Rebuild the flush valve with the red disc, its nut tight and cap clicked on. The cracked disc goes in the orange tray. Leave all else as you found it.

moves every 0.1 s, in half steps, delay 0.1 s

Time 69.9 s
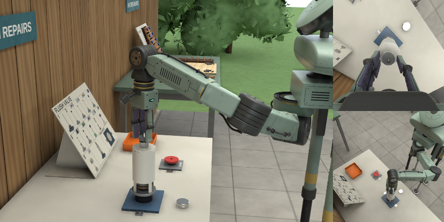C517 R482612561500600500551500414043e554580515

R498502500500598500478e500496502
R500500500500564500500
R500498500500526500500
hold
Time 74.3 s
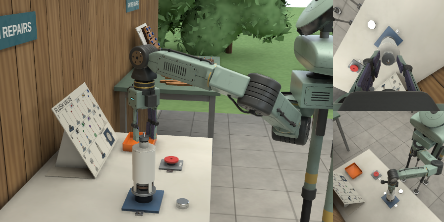C517 R482612561500600500414500449043e559569518

R500500500500610500500e483532492
R500500500500608500500
R500500500500608500500e485528496
R500502500500608500500
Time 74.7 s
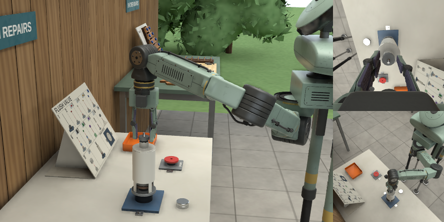C517 R482612561500600501404500526043e556576516

R500500500500610500500e486528498
R500500500498606500500e494506501
R500500502498608500500e500496502
R500500502500608500500e498508498
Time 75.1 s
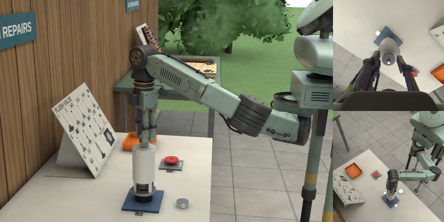C517 R482612561500600500453500588043e554580515

R500500500500608500500e502498500
R500500498500608500500e502498500
R502500500500608500500e498506498
R500500500500610500500e502498500
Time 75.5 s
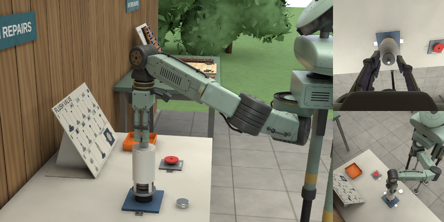C517 R482612561500600500532500595043e554580515

R500502500500608500500e500500500
R500500500500608500500e504494500
R500500500500608500500e502498500
R500500500500606500500e498506500
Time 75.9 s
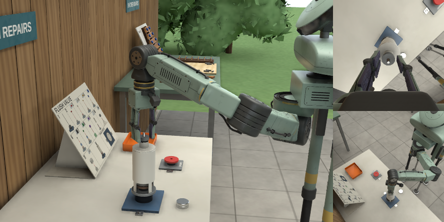C517 R482612561500600500591500541043e554580515

R500500500500610500500e502498500
R500500500500606500500e500502498
R500500500500608500500e504500498
R500500500500610500500e502498500
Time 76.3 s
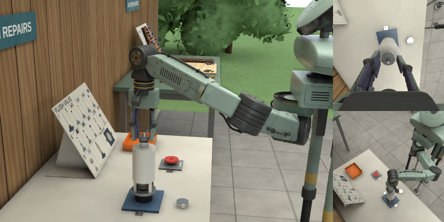C517 R482612561500600500593500462043e554581515

R500500498500608500500e498508498
R500500500500608502500e502498500
R498500500500608500500e502498500
R500498500500610500500
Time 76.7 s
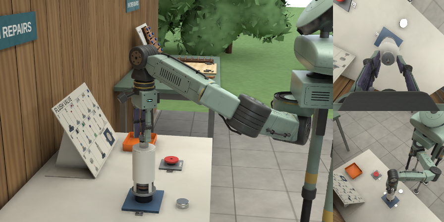C517 R482612561500600500535500406043e554581515

R500500500500600500478e488522499
R500502500500566500500
R500500500500528500500
hold
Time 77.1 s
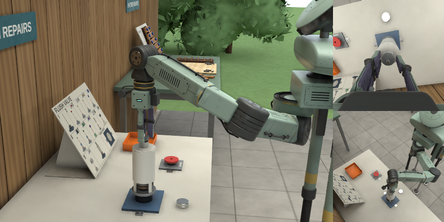C517 R482612561500600500468500405036e552584515

hold
hold
hold
hold
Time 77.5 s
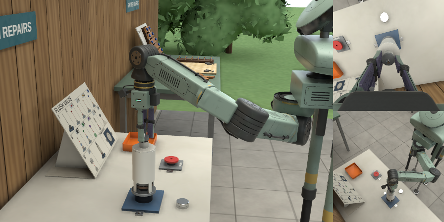C517 R482612561500600500465500407032e552584515

R500500500500458500500e504488502
R500500500500414500500e512478501
R500500500500400500500
R500500500500398500500e512474503
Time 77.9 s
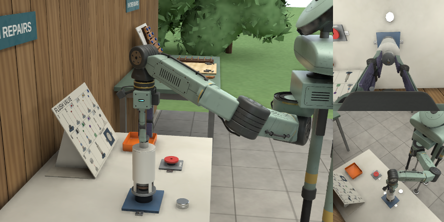C517 R482612561500600500495500400032e553582515

R500500500500400500500
R500500498500398500500e515470504
R500500498500398500500
R500500500500398500500e515468506
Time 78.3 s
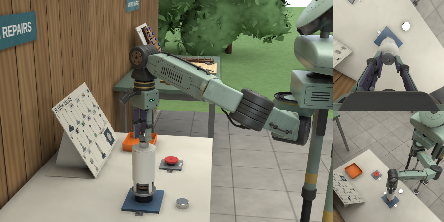C517 R482612561500600500566500425032e556576516

R500500500500398500500
R500500500500400500500e502494502
R500500498500398500500
R500500498500398500500e498502500
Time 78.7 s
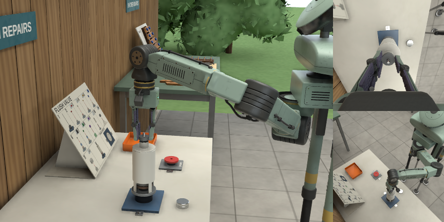C517 R482612561500600500600500492032e558572517

R500500498500398500500
R500500498500396500500e496506498
R500500500500398498500
R500500500500398498500e498502500
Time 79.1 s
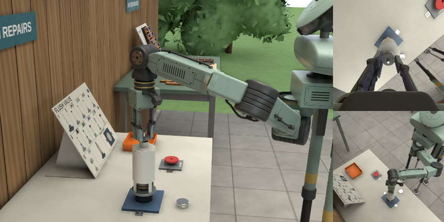C517 R482612562499600500577500563032e558572517

R500500498500398500500
R500500498500398500500e502496502
R500500498500398498500e496506500
R500500500500398500500
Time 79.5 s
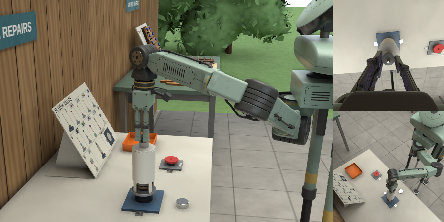C517 R482612562500600500512500599032e558571517

R500500500500398500500e500502498
R500500500500400500500
R500500498500398500500e498508498
R500500498500400500500
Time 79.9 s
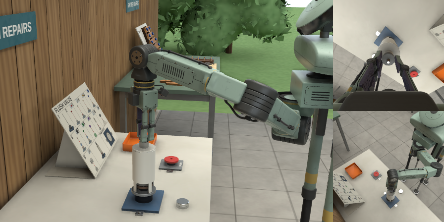C517 R482612561500600500439500579032e558571517

R500498500502400500500e500500500
R500498500500396500500e500498500
R500498500500398500500
R500498500500406500500e498502500
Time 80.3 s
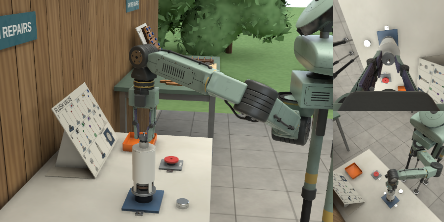C517 R482612561500600500401500514032e558572517

R500498500500440500500
R500500500500478500500
hold
R500500500500500500500
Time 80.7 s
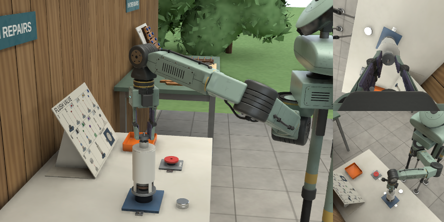C517 R482611561500600500405500469032e558572517

R500496500
R500478500
R502456502
R511446505500504500500
